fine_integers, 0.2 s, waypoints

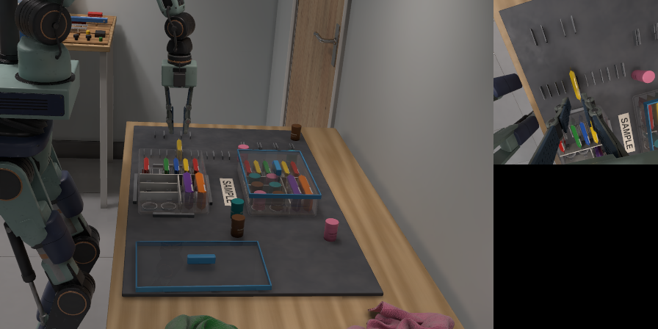R 379 55 112, 2 -1 -100, 100 -1 2, 26. Base. Camera 298 -1783 822, 14 90 -41, 99 -12 8
37927,5452,11207,22164,21870,107,2564,0,0,0

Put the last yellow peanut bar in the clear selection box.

38491,7599,9767,22381,21884,2,2565,-12,-17,0
